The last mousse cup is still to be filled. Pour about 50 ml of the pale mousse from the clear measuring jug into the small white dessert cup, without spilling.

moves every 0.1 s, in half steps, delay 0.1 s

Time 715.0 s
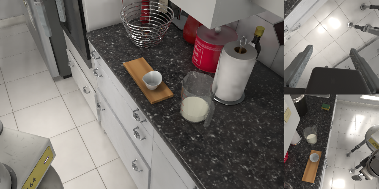C545 R434609430500600500473500404080e421520349

hold
R506502497500498498500
R515506492501498496500
R519508491501498496500
R513504494500498498500
R504502499
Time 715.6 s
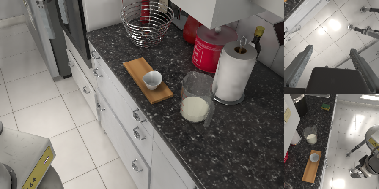C545 R436611428502600500475501403080e422520348

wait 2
R502500500
R510504499
R525510497500498498500
R549520493501496496500
R572528488501494492495
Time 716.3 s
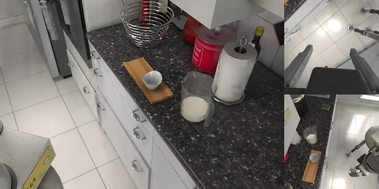C545 R439612428503600500475501403080e422520348

R591538480502490488500
R602546473500488486490
R605550468500486484500
R604552465502486482484
R600550461503484480500
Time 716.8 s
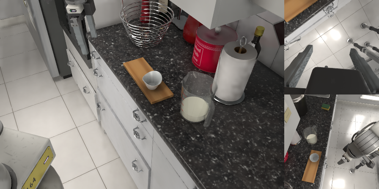C545 R462622423513599502484504401078e428521349

R599550457503484478493
R597552453503482478500
R593554450503482478493
R593552450503480476500
R594552448503480474493
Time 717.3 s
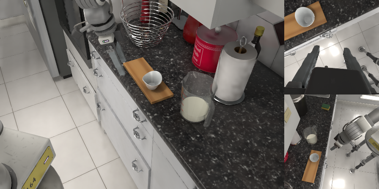C545 R488635412530595507501508400050e433522349

R592552444501480474500
R590552444502478472493
R588552443504476470500
R582550444504476470496
R578544448504474470500e468584617
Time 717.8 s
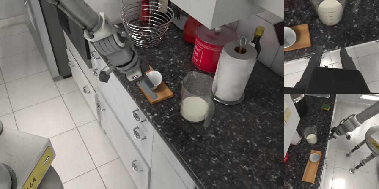C545 R512649397549586518522507403036e435528358

R575534454504474468500e485598609
R566524460504478468500
R554518471502480472500
R535512480501486480500
R522508487502492488500
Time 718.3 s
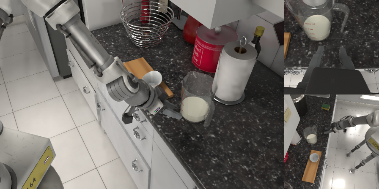C545 R530659386564570533545501411032e434553384

R509504495501496494500
hold
hold
hold
R512498504502504498500
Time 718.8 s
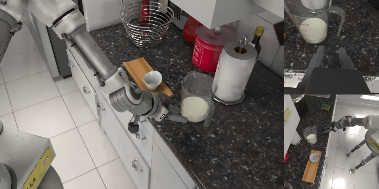C545 R532659384566567535547500412032e435555385

R526498505502508498500
R547500510504514497500e511520510
R563502510507520495500e516532514
R573508514507522493500
R573516516505522493500
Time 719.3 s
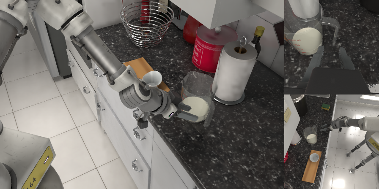C545 R545660387572563528535502406032e439561387

R563526514505518495500
R551530513503512496500
R541528510
R533524508500502498500
R522518505
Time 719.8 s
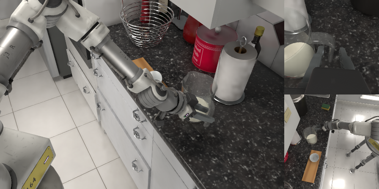C545 R557666390576560523526503403032e445570390

R512510504
R506504503
hold
R500500500
R498500500500500500468
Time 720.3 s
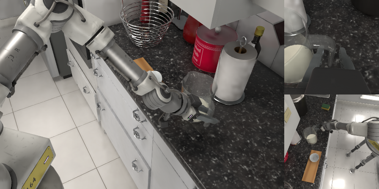C545 R559668391577560523526503403032e448573390

R500500500e498504502
Re498504502
hold
hold
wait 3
Re509490493
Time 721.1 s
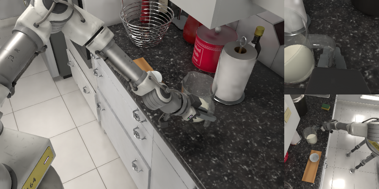C545 R559668391577560523526503403010e447574390

Re523470479
Re535456466
Re538454461
Re540458457
Re540460455
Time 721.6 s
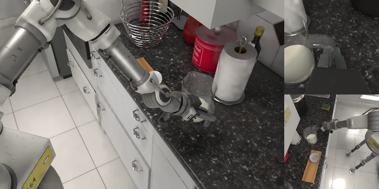C545 R559668391577560522526503403010e455565382

Re541462453
Re541468453
Re541472451
Re541474447
Re544476443
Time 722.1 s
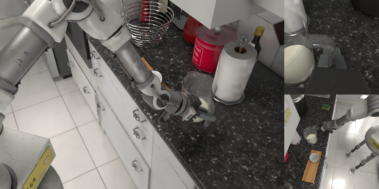C545 R559668391577560522525503403010e463559373

Re544480443
Re544484441
Re545488437
Re543492437
R500494500
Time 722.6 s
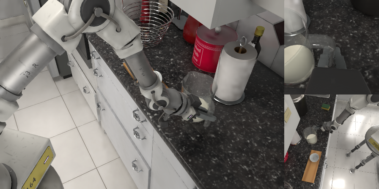C545 R559668391577560522525503403010e474554359

R500486500
R498468502
R497446504500498500500
R495436505492492497500
R491436509483488494500
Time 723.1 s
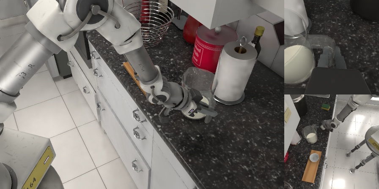C545 R559660391576560522527501404010e474550354

R488446511475486491500
R490454513471486490500
R490462515471488488500
R487462518473486488500
R485466522474486486500e456494530
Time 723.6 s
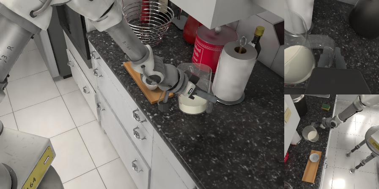C545 R556648395580558517539472412010e458542363

R485468524474486486500
R482472530474486486500
R479474534476486487500
R477478537476486485500
R474480541474486482500
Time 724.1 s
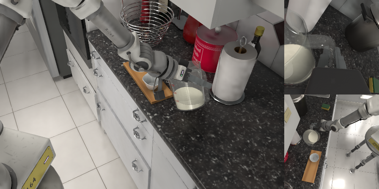C545 R552641401584552514544449426010e448543370

R470484544474486482500
R468486546474488482500
R468488546474490480500
R466490546474490480500
R468492540478494483500
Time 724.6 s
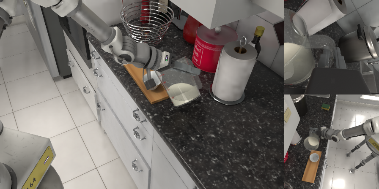C545 R544638413591540512540426446010e433549381

R473492533480496483500
R481494524485498488500
R488494515491500493500
R495494507496500497500
hold
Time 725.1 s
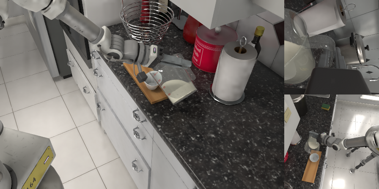C545 R539636419594532509533415459010e424555388

hold
hold
hold
hold
hold
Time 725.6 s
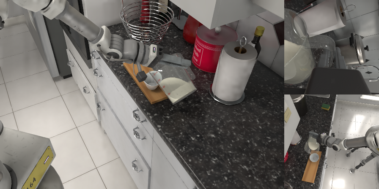C545 R539636419594532509533415459010e424556388

hold
hold
hold
hold
hold
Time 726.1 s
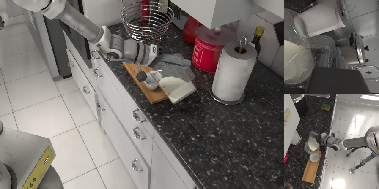C545 R539636419594532509533415459010e424556388

hold
hold
R498496502498500498500
R496494503495500495500e502498498
R493492507493500493500e506498497
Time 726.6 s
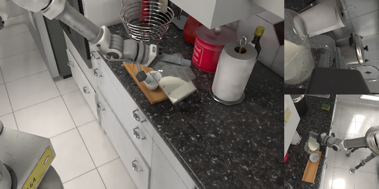C545 R538636420595531509532414460010e424556388

R493490507493500493500e504496497
R493490507495500495500
R495490507495500495500
R497492506
hold
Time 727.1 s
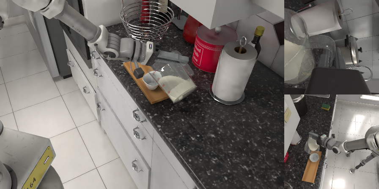C545 R537634421596527507528410465010e424556388

hold
hold
hold
hold
hold
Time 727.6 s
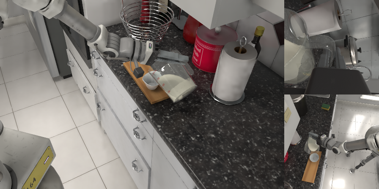C545 R537634422596527507527410465010e424556388

hold
hold
hold
hold
R498494502496500497500
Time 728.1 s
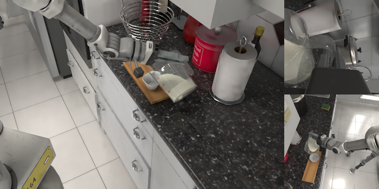C545 R537634422596527507527410465010e424556388

R495492505495500495500e504496499
R495492505
R498496502
hold
hold
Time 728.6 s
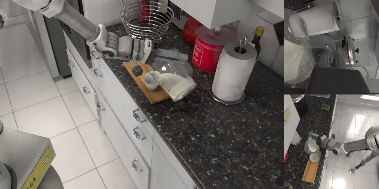C545 R536633422597525507526409467010e424555388

R500498500498500500500
hold
hold
hold
hold
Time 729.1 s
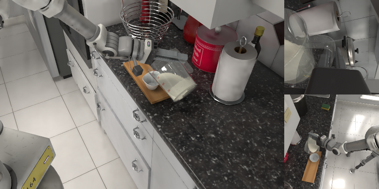C545 R536633422597525506525409468010e424555388

hold
hold
hold
hold
hold
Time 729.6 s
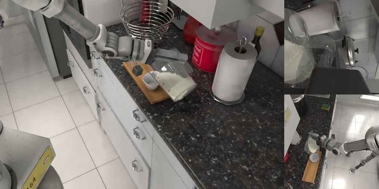C545 R536633422597525506525409468010e424555388

hold
R497494504498500498500
R495492505495500495500
R495494505
R498496502
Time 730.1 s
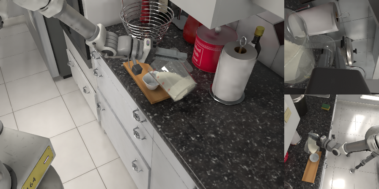C545 R536632423597523506524407470010e424556388

hold
hold
hold
hold
hold
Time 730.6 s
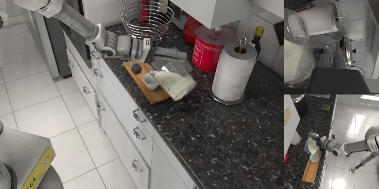C545 R536632423597523506524407470010e423556388

hold
hold
hold
hold
hold
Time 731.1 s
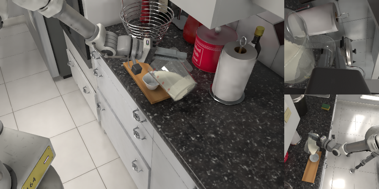C545 R536632423597523506524407470010e423556388

R498496502498500498500
R495492505495500495500e504498497
R493490507495500495500
R495490505495500495500
R495494505
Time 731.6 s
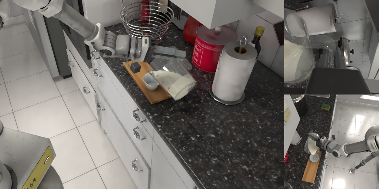C545 R535630424598520505521406474010e424556388

R498498502
hold
hold
hold
hold
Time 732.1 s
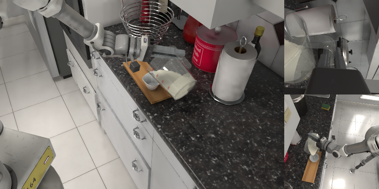C545 R534630425598520505520406474010e423556388

hold
hold
hold
hold
R497494504496500497500
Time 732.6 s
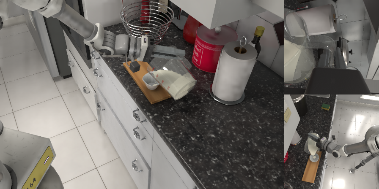C545 R534630425598520505520406474010e423556388

R495492507495500495500e504498499
R490490511493500495500e504500501
R493490509493500495500
hold
R498496502
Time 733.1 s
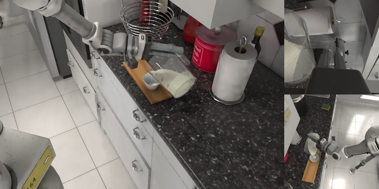C545 R533629427599517504517404480010e423556388

R500496500500500498500
hold
hold
hold
hold
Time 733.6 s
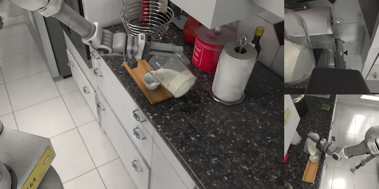C545 R533628427599516504516403480010e423556388

hold
hold
hold
hold
hold
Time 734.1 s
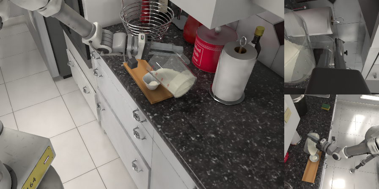C545 R533628427599516504516403480010e423556388

hold
hold
hold
hold
hold
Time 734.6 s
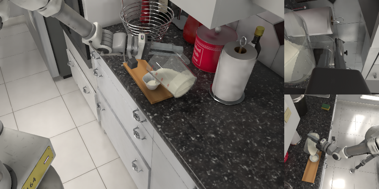C545 R533628427599516504516403480010e423556388

hold
hold
hold
hold
hold
